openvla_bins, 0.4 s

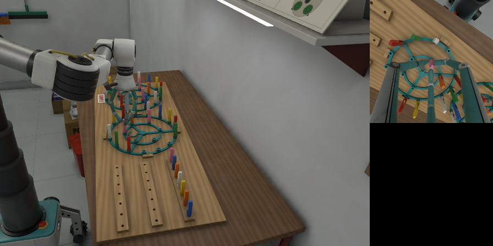R -245 -11 1239, -11 86 50, -31 -50 80, 23, tips 0 -21 199, 15 7 199, -14 7 199. Base. Camera 769, 7 -84 -54

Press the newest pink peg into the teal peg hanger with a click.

127 119 124 137 132 122 40 128 128 128 128 129 127 128 128 128 128 128 128
